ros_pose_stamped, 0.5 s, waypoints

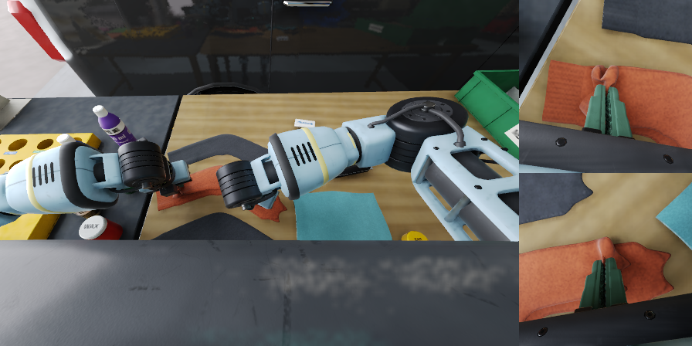R 401 -6 34, 37 -21 -91, -49 -87 0, 4. L 429 243 34, 32 11 -94, 34 -94 1, 3. Base. Head 0 58. Camera 164 0 518, 53 0 -85, 0 -100 0
right_pose: {position: {x: 0.4012, y: -0.0059, z: 0.0336}, orientation: {x: 0.945, y: -0.245, z: 0.209, w: 0.055}}
right_gripper: {position: 0.0035}
left_pose: {position: {x: 0.4288, y: 0.2427, z: 0.0342}, orientation: {x: -0.970, y: -0.171, z: -0.169, w: 0.026}}
left_gripper: {position: 0.0034}
base: {forward: 0.0000, left: 0.0000, turn_left: 0.000}
head: {pan: 0.002, tilt: 1.010}

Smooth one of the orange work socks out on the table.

right_pose: {position: {x: 0.3958, y: -0.0057, z: 0.0285}, orientation: {x: 0.945, y: -0.245, z: 0.208, w: 0.056}}
right_gripper: {position: 0.0054}
left_pose: {position: {x: 0.4234, y: 0.2427, z: 0.0285}, orientation: {x: -0.970, y: -0.171, z: -0.169, w: 0.026}}
left_gripper: {position: 0.0000}
base: {forward: 0.0000, left: 0.0002, turn_left: 0.000}
